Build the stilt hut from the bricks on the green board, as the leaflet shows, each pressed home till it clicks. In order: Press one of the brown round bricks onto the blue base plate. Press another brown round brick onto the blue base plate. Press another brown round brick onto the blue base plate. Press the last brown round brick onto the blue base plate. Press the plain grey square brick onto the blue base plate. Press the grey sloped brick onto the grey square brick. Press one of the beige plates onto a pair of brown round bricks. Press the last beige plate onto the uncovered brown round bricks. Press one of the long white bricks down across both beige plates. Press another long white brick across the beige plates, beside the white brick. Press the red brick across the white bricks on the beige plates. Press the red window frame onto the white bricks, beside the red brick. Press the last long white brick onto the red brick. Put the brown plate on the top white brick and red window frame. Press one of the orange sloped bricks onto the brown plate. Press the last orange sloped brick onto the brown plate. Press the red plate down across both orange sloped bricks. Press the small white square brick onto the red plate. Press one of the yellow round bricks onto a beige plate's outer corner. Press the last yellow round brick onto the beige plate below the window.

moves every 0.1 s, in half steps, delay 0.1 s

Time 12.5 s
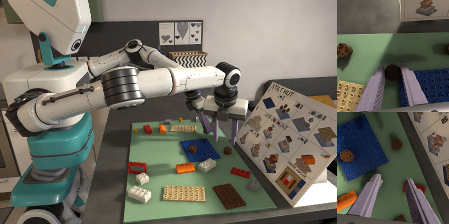C522 R551603429514594530589501455048e476536373 L543618483536593511528500404030e463535524

R510518493505516496500 L472522453500474500500
R504508498501504497500 L488528477498484501500e510526483
R501502502 L497524493e509524500
L499514498e503512503
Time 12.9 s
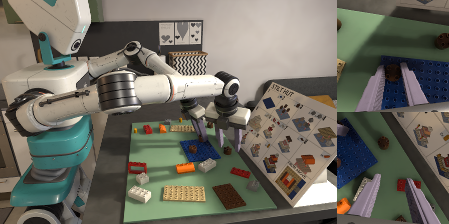C522 R553607427520593532584501446048e475538368 L537623474534593517544500410030e464535513

R498498501500500500500 L500504500
hold
R500500500
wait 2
L502504499
L504504500498498501500
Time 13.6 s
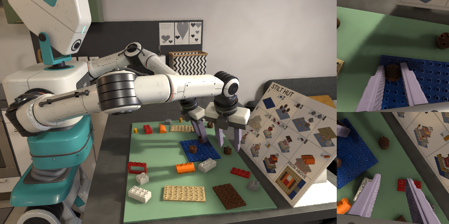C522 R553606427520593532584500446048e475538368 L537624474534593517544500410030e464537513

L504506500
L502506499500500500500
L503512501
L504516500
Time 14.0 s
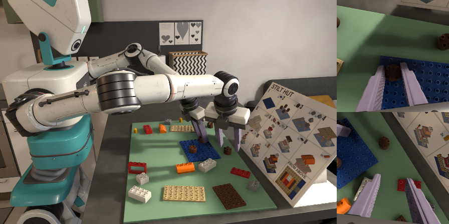C522 R553606427520593532584500446048e475538368 L538624474533593517545500411030e465537513

L504520500
L505520502
hold
hold
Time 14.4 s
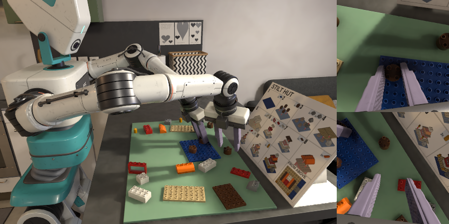C522 R552606427520593532584500446048e475538368 L538625474533593517545500411030e465538513

L504512500
L502504499
L502502499
hold
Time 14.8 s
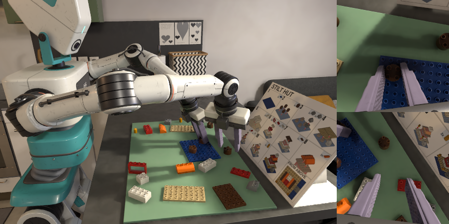C522 R553607427520593532584501446048e475538368 L538625474533593517545500411030e465538513

hold
hold
L502502499500500500514
hold
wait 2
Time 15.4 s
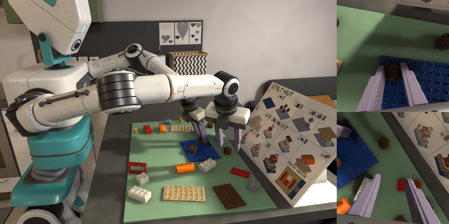C522 R553606427520593532584500446048e475538368 L538625474533593517545500411030e465538513

hold
hold
L500496500
L500484500
R501498502 L502470505
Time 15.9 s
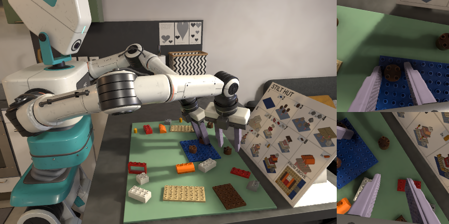C522 R553606427520593532584500446048e475538368 L538625474533593517545500411044e465538513

R502488510e500488511 L509458525500508500500
R506482524 L518454549500516500500
R515498557 L527464580500518500500
R524528588 L533482599500520500504
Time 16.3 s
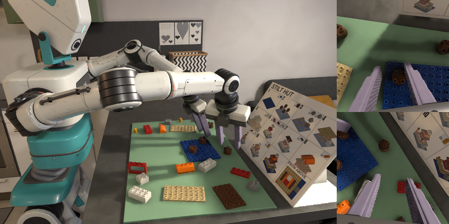C522 R553604429520593532584500446048e475536370 L540616479535593515540500408044e464534518

R528552601 L537494606500522500500
R525560594499502498500 L537502606500520500500
R518556569 L535510598500518500500
R511546539 L530518587500518500500
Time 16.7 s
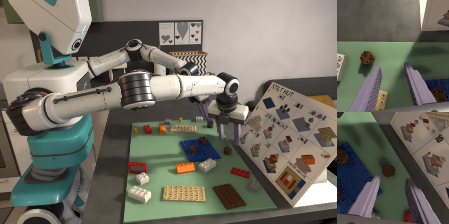C522 R559613449520593531584501445048e481544389 L548614501537593509525500403048e462535535

R507526515 L521526561500516500500
R502508504 L511526534500512500500
L506516513
L502506504
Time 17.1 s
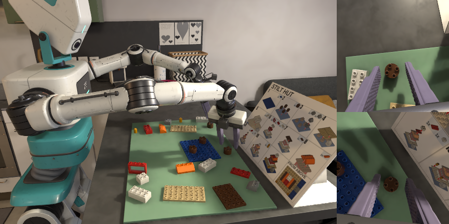C522 R560620454520593531584500445048e483548395 L553619515537593504513499401048e461542543

hold
hold
hold
R498512501
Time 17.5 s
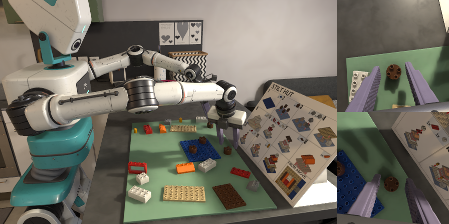C522 R560620454521593531584500445048e483548394 L553620516537593505513500401048e461542543

R498526501
R497532499
R499526498
R500514500
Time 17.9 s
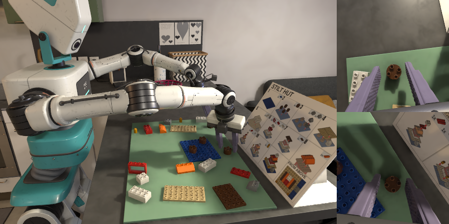C522 R560625454520593531584500445048e483550394 L553620516537593505513500401048e461542543

hold
R500500500500498500500
R500500500500498500460
R500500500500500500460
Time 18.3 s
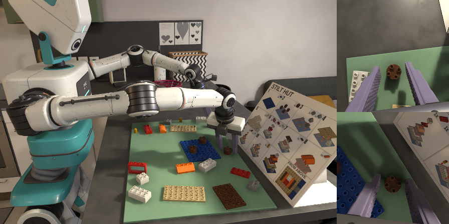C522 R560626454520593531584500446048e483551394 L553620516537593505513500401048e461542543

R500500500500500500460
hold
hold
R500500500500500500469
R500498500500502500500
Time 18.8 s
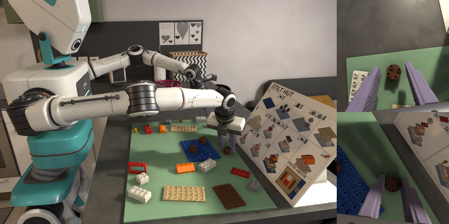C522 R560626454520593531584500446030e483551394 L553620516537593505513500401048e461542543

R498488501
R492474501500506500500
R468466506500514500500
R440468512500522500500e479424463
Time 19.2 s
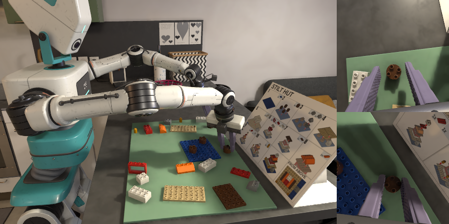C522 R559623455521593531583500444030e483549393 L553620516537593505513500401048e461542543

R421482514500526500500e476422471
R421500514499528503500e480450476
R445518509499520503500
R472526506501512502500
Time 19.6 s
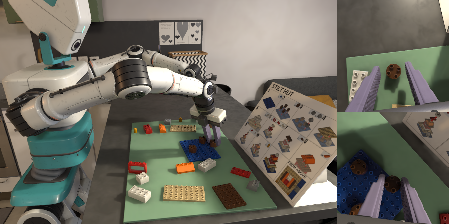C522 R544619457527593526571499429030e478534386 L553620516537593505513500401048e461542543

R490522502
R496514502
R500506500
hold
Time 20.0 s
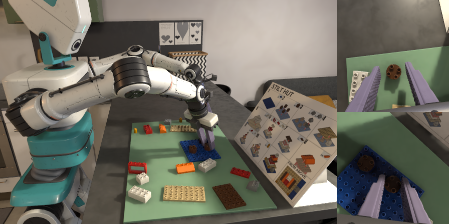C522 R541623458528593525567500426030e478534386 L553620516537593505513500401048e461542543

hold
R502502499500502500500
R503502501e504508498
R502502499e504512494
R499502498e503510492
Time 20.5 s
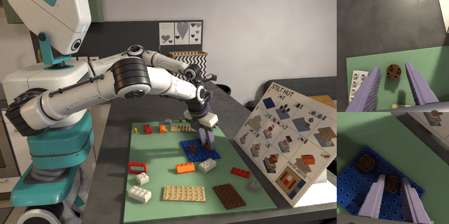C522 R541623458528593525567500425030e478535386 L553620516537593505513500401048e461542543

R499504498e502508495
R500506500
R500512500
R503518501
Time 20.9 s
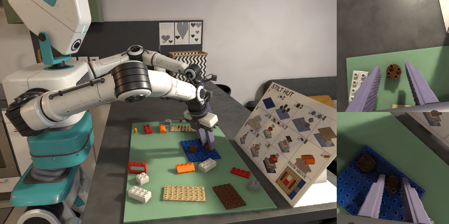C522 R541623458528593525566500425030e479536385 L553620516537593505513500401048e461542543

R503522501
R503520501
hold
hold
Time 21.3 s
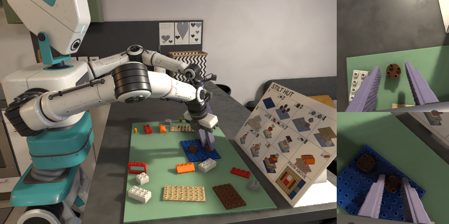C522 R541624458528592525566500425030e479537385 L553619516537593505513500401048e461542543

R502512499
R500504500
R500502500
hold
hold
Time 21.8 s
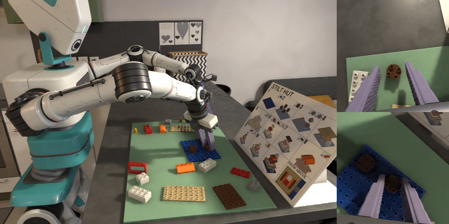C522 R541624458528593525566500425030e479536385 L553620516537593505513500401048e461542543

R500502500498500501513 L502512499
L502526499
L500532500
R500502500500500500500 L501526497502502499460e504504494
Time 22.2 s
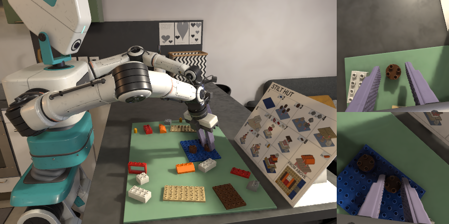C522 R541624458528593525566500425030e479536385 L553622516537593505513500401048e461544543

L499516498502502499460
L500504500500500500460
hold
L500500500
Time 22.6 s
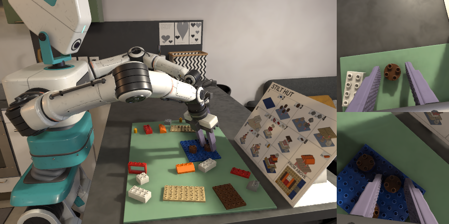C522 R541625458528593525566500425043e479536385 L553626515537593505513500401048e462544542

L499500498500500500469
R500496500 L499498498
R500480500 L498484495500496500500
R505460498502494499500 L492468486500490500500
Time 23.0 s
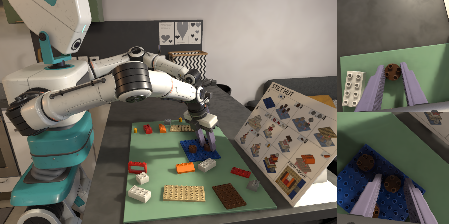C522 R541624458528593525566500425043e479536385 L553626515537593505513500401030e462544542

R530438489506472495500 L472460458500480500500
R554426478509448491504 L452464432500472500500
R564438471512442492500e511560471 L447476421503472501500
R565454473514444492500e518572496 L449486424501476502500
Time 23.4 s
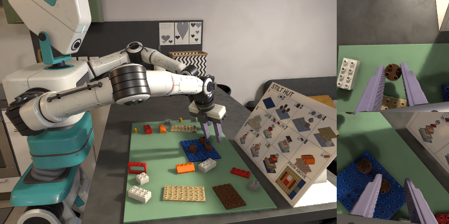C522 R547612456525591534580500440043e478538380 L547618507537593510526500404030e461537539

R558470474512450492500e520564526 L446492423498474501500
R540490482511458495500 L438496411498470501500
R522506490507470497500 L432502401500468500500
R511508495503486497500 L434510400501468502500e502486416
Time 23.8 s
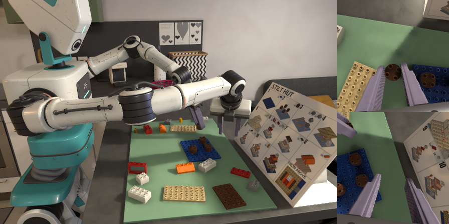C522 R558605450513586550596501473047e482551384 L535616489534593517545500411030e461530527

R504502498501496497500 L443520416500470500500
L463530446500476500500
R503500501 L480534474498484501500
L494524492
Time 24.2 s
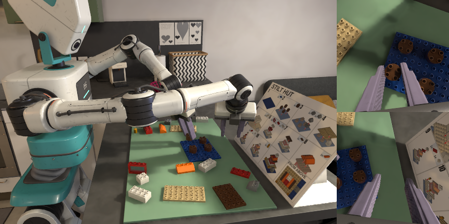C522 R559606450511585552598500480047e483553386 L522620472529592525563501423030e461529511

L499512498
hold
hold
L500502500
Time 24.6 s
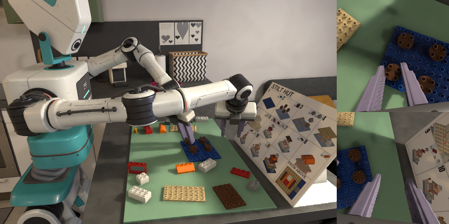C522 R560606450511585552598500480047e483553387 L522623471528593525566500425030e462531510

hold
hold
hold
L498502501500498500500
hold
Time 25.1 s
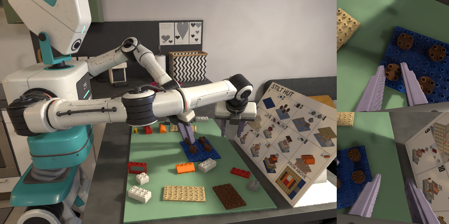C522 R560606450511585552598500480047e483553387 L522623471528593525566500425030e462531510

L501500502
L503502501
hold
L501506502
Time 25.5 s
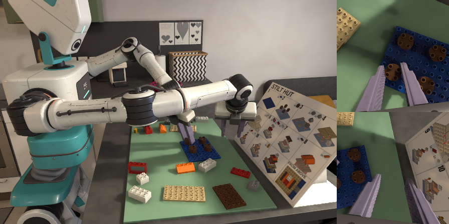C522 R560606450511585552598499480047e483553387 L522624471528593525567500425030e462531510

L501510502
L503514501e506514504
L503520503e510522507
L503520503e509522509
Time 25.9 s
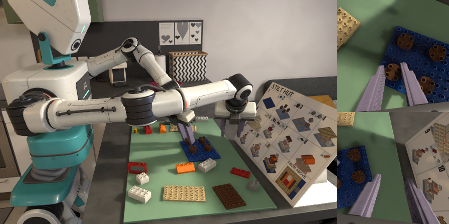C522 R560605450511585552598499480047e483553387 L522624471528593525567500425030e463532510

L503520503
L503518503
L503510501
L501502502
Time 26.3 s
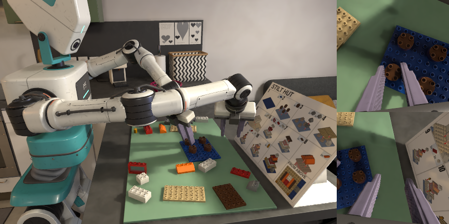C522 R559606450511585552598499480047e483553387 L522624471528592526567500425030e463534511

L500500500
hold
hold
L501500502500500500513
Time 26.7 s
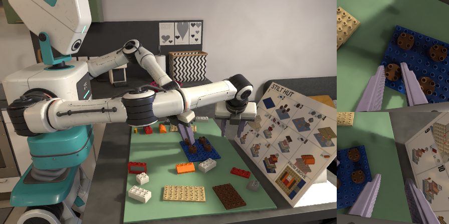C522 R560606450511585552598500480047e483553387 L522624471528593525567500425030e463534511

hold
hold
hold
hold
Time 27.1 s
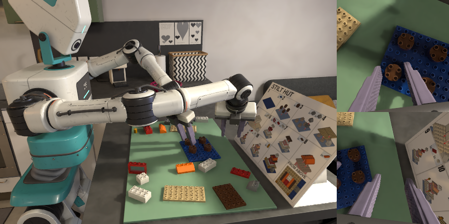C522 R560606450511585552598500480047e483553387 L522624471528593525566500425043e463534511

hold
L501490497
L501474497
L486458508497506503500
L459448525491518510500
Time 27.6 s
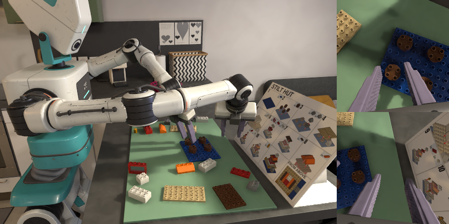C522 R560606450511585552598500480047e483553387 L521621471528593525566500425043e463532511

R497492503 L434448543488526516536
R493476508 L413456556487528519500
R477468528 L403466563487528521500
R453474561 L398472565489528520500e445480612
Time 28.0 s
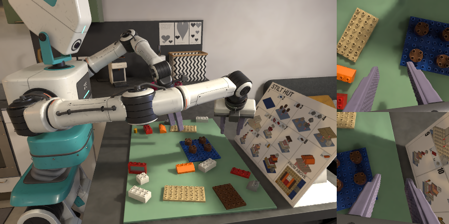C522 R559602451511585552598500480047e482552386 L506610481521597512551500414065e457524531

R433486585 L396476566491528519500
R424498595 L395478569494526520500
R420504601 L394482572495526522500
R419510602 L394486572495528522500
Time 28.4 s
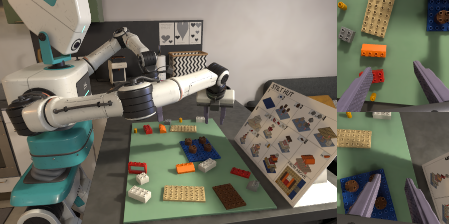C522 R544600470511585552598499480047e481547384 L484605496509600503532500405079e444522556

R419514602501500502500e498482536 L392490572496528521500e426522579
R419516602 L392492572497528523500e424524569
R420520599 L396498571498528525500e429532562
R421522599 L401506568500528524500
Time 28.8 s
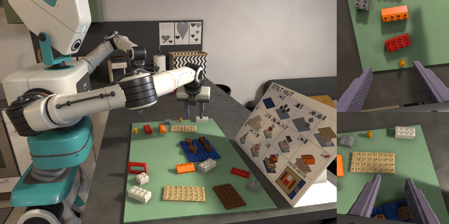C522 R527603493511585552598500479047e481544391 L462602512494600499511499401079e428527574

R420526601 L418516556501526522500
R421530599 L445524538502522519500
R424534595 L470522520501514513500
R430538588 L488512508501506506500
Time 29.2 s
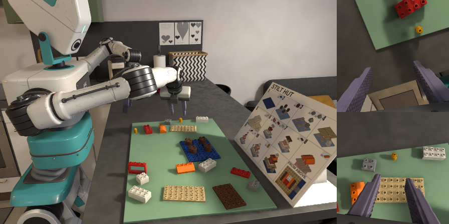C522 R510609515511585552598500480047e480542407 L447606522481598501493500400079e418535583

R442540572
R462540548
R482532523
hold
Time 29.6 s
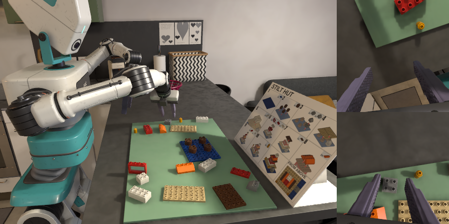C522 R499618528511585552598500480047e478545421 L446607523479598501492500400079e418536583

R498502501
hold
hold
hold
R500512500
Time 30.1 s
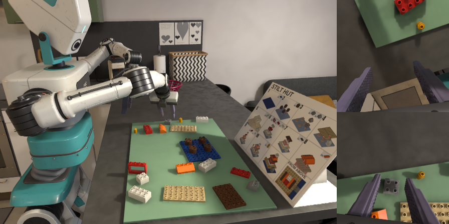C522 R499619529511585552598500480047e477546422 L446607523479598502492500400079e418536583

R500526500
R500532500
R500526500500500500460
R500514500500500500460
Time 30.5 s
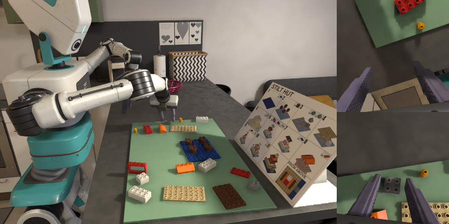C522 R499624529511585552598500480047e478548422 L446607523479598502492500400079e418536583

R500506500500500500460
hold
hold
hold
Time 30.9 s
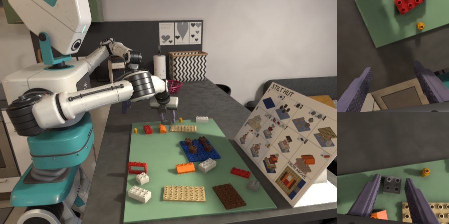C522 R499626529511585552598500480047e478549423 L446607523479598502492500400079e418536583

hold
R500498500500500500465
R500496500
R501482497500498500500
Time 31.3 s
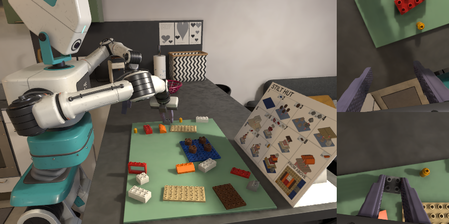C522 R499625529511585552598500480030e478549423 L446607523479598501492500400079e418536583

R504466489500496500500
R518456461500492500500
R531454432500488500500
R542458407501484502500
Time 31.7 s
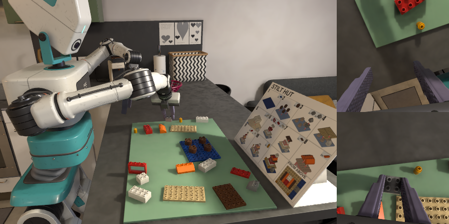C522 R501618523509585552599500484030e479546418 L446607523479598501492500400079e418536583

R549470393498484501500e516498403
R551480388498486501500e510502404
R551484388500486500500
R550492386500486500500
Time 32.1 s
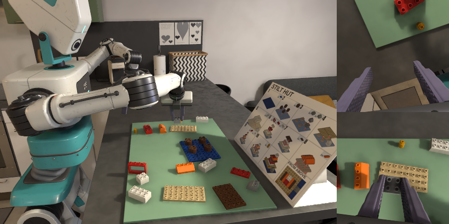C522 R511611500503585553600500495030e482546397 L446607523479598501492500400079e418536583

R551496388498486501500
R551502388498486501500
R552504387498486501500
R551510388500486500500
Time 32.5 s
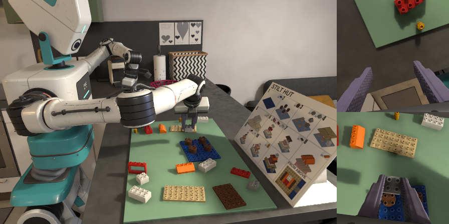C522 R522611475497585553600500506030e481550379 L446607523479598501492500400079e418536583

R549518388500486500500
R546530396500486500500
R540538412498486501500e497520488
R526542445497488499500
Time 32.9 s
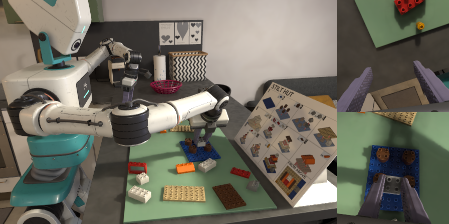C522 R532615451491584553599500516030e479557369 L446607523479598501492500400079e418536583

R513540475
R503530492499498498500
R501516497
hold
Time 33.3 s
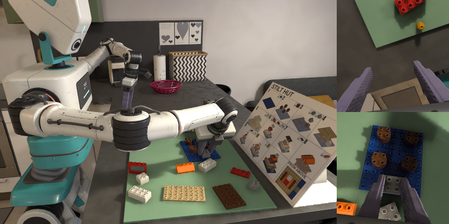C522 R534623446489585552598500520030e479560369 L446607523479598501492500400079e418535583

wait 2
R499502503
R496502502
R495502502
hold
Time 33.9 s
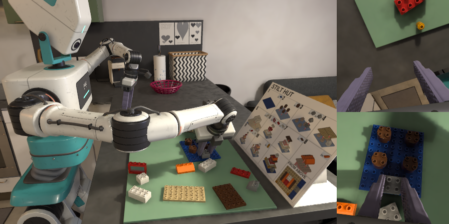C522 R534623446490585552598500520030e479560369 L446607523479598501492500400079e418535583

R498504501
R498506501
R499510503
R499514503
